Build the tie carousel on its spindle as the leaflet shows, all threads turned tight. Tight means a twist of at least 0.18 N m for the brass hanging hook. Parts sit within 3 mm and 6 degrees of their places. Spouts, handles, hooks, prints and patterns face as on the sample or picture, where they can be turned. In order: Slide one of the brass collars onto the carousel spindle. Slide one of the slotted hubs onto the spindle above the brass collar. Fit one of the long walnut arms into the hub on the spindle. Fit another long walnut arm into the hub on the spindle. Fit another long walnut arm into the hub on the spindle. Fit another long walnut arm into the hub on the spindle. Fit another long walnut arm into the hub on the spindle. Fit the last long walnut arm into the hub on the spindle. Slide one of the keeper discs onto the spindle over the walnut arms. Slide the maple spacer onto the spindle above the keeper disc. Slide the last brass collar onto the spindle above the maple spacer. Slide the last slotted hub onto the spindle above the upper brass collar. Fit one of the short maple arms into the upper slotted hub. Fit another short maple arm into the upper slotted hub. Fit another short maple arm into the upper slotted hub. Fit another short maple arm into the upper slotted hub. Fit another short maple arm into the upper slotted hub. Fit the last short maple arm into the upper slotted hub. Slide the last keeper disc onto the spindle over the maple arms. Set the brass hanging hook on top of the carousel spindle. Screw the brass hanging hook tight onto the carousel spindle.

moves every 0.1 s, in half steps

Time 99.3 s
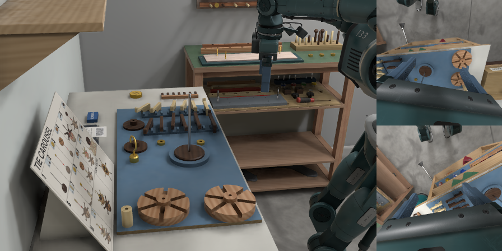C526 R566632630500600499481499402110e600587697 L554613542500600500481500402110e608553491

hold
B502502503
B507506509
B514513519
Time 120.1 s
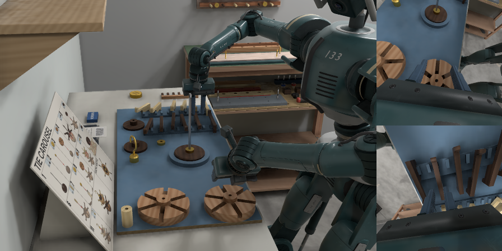C526 R509675628499600504401500487022e562603677 L526668510486573567598502519058e587604425

L514524463500526500500
L508526479500516500500
L503514492
L502504499
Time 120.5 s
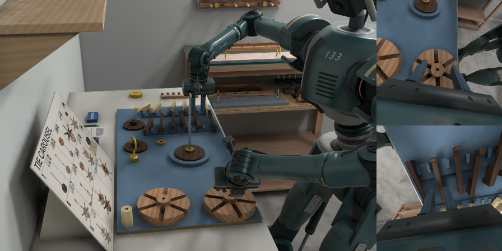C526 R509675628499600504401500487022e562603677 L528672503497573568600502502058e589608425

hold
hold
hold
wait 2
L498512501501502497500
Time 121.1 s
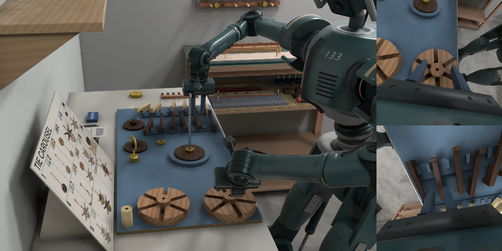C526 R509675628499600504401500487022e562603677 L528672503497573568600502502058e589608425

L497526503
L497534503
L498530501
L500518500
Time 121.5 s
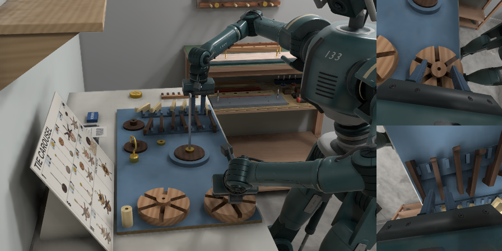C526 R509675628499600504401500487022e562603677 L528678503499573568600500501058e587611426

hold
hold
L500498500500500500460
L500498500500500500460
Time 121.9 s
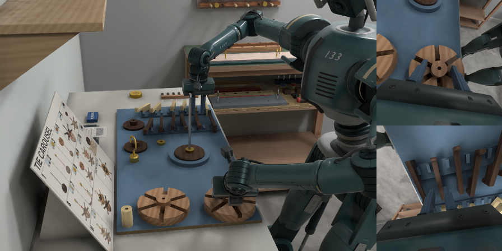C526 R509675628499600504401500487022e562603677 L528679503499573568600501501053e587611426

L500500500500500500460
L500500500500500500460
L499500498500500500464
hold
hold
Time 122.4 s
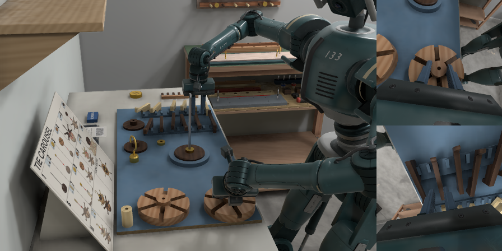C526 R509675628499600504401500487022e562603677 L528679503499573568600501501036e587611426

L500500500
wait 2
L500480500
L499456503
L494428511500502500500
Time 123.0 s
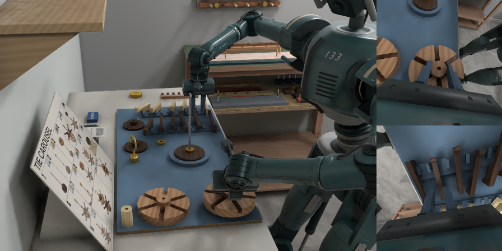C526 R509675628499600504401500487022e562603677 L528673504499573568600500502036e587609426

L490410526502504499500e486462504
L483412545502506499500e469460514
L475418562500506500500
L471424568500508500500
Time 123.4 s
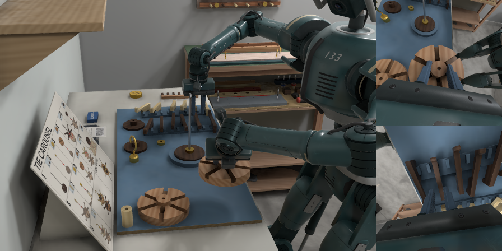C526 R509675628499600505401500487022e562604677 L524655514502573568600500497036e581601428

L472424569503508501500
L473426567502506499500
L471424568500506500500
L471424568501508502500e450458551
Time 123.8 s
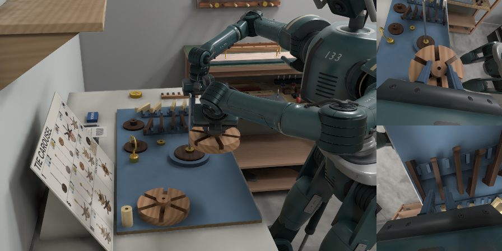C526 R509675628499600505401500487022e562604677 L517639528506573568600500492036e570595437

L471426568501508502500e452464554
L471426568500506500500e455466557
L475430562502506499500e460468557
L479442551
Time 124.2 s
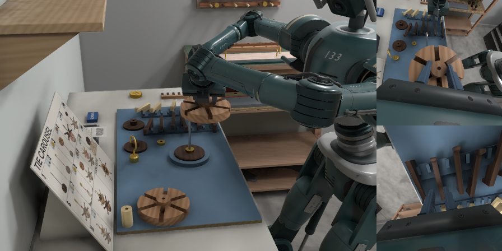C526 R509675628499600504401500487022e562604677 L512624542509573568599500487036e560587449

L484458538501504502500
R500500500 L492478521
hold
hold
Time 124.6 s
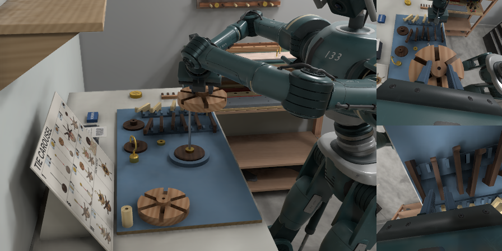C526 R509675628499600504401500487022e562604677 L510620546509573568599501486036e557585454

hold
hold
L500498500
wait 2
L494500516
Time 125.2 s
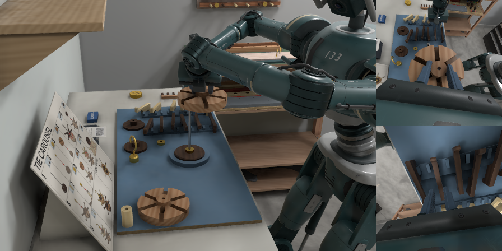C526 R509675628499600504401500487022e562604677 L510620546509573568599501486036e557585454

L488500536497500499500
L482502563494500501500
L476502579493498503500
L474502584495498502500
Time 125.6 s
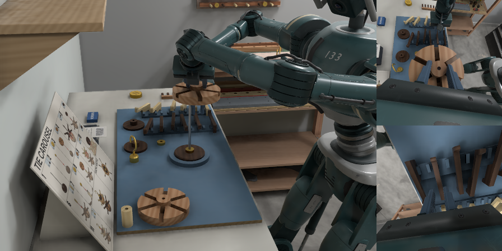C526 R509675628499600504401500487022e562604677 L506620560509576565599501486036e552583466

L474502575495498502500
L481504556496500502500
L489506533498500501500
L495504513
